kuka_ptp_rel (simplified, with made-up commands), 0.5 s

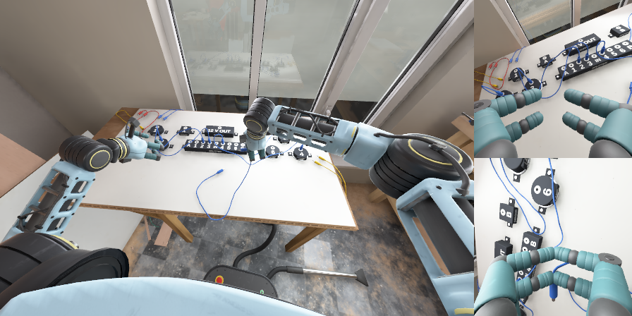R joints 87 8 -93 79 70 -77 -129, 547 42 135, 33 5 -94, -87 -38 -33, 0, tips 19 -3 108, 19 6 109, -19 6 107, -19 -5 107. L joints -27 44 33 136 46 -65 86, 459 395 182, 78 0 -62, -18 -95 -23, 26, tips 19 21 109, 19 -21 109, -19 -21 109, -19 21 109. Torso joints 693. Base. Head 12 50. Camera 128 18 588, 62 13 -77, 21 -98 0

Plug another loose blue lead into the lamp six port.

R: PTP_REL {A1 5.09, A2 2.25, A3 -9.01, A4 6.72, A5 -13.28, A6 6.51, A7 -23.98}
L: GRIP(25.9)
